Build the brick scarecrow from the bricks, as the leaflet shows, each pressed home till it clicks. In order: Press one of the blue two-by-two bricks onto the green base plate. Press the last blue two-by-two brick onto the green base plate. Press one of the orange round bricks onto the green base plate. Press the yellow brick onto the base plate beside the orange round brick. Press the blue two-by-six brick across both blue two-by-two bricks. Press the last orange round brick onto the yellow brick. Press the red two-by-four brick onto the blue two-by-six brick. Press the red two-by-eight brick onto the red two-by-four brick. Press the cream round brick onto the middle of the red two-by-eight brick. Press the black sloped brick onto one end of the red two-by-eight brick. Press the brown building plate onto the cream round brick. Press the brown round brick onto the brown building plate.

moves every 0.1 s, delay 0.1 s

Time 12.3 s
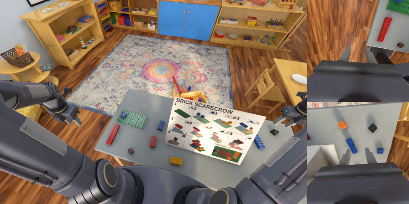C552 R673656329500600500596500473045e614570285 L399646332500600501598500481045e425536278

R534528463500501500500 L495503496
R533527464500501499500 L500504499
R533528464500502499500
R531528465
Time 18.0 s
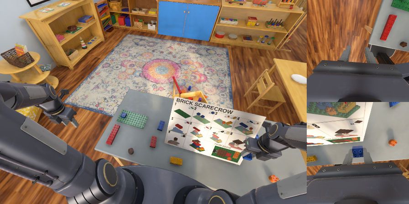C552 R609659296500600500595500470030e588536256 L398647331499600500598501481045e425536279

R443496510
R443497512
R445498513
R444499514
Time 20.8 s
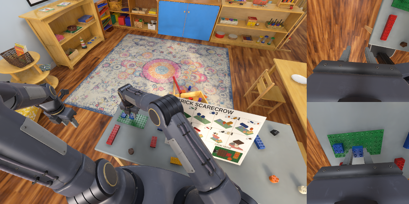C552 R467681364501600500595499468030e512587309 L398647331499600500598501481045e426536278

R501508500
R501505500
hold
hold
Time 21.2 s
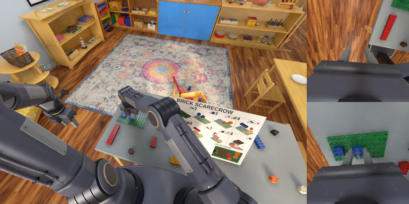C552 R467685365500600500595500468030e511591310 L398647331499600500598500481045e425536278

hold
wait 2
R502499499
hold
hold
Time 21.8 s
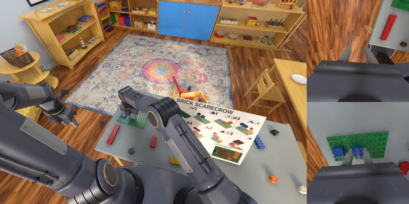C552 R467685365500600500595500468030e511591310 L398647331499600500598500481045e425536278

hold
R501500499
R502501499
R502502499
R501502499
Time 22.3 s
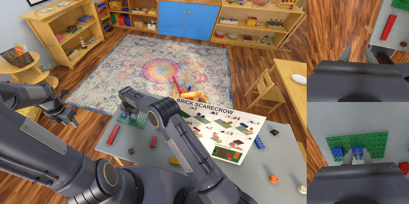C552 R467686365500600500595500468030e511591310 L398647331499600500598500481045e425536278

R501502499
R501502499
R501505499
R501510498500499500500
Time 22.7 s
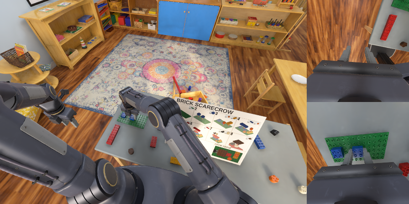C552 R467686365500600500595500468030e511591311 L398647331499600500598500481045e425536279

R502512498
hold
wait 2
R501504499
R501498499
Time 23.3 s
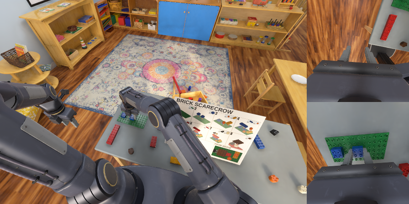C551 R467686366500600501595501469030e511592311 L398647331499600500598500481045e425536279

R500497499
R499497499
R499499499
R500500499
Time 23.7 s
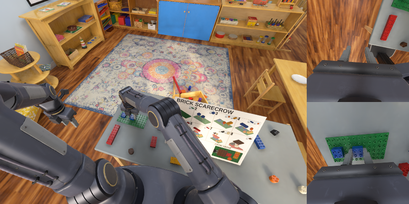C552 R467686365500600500595500469030e511591310 L398647331499600500598500481045e425536278

R501501499
R501502499
R502506498
R502510498
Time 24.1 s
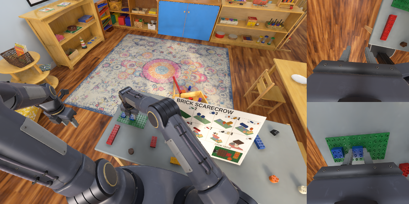C552 R467687365500600500595500469030e511592311 L398647331499600500598500481045e425536278

R502511498
hold
hold
R501503498
R501499498500500500511
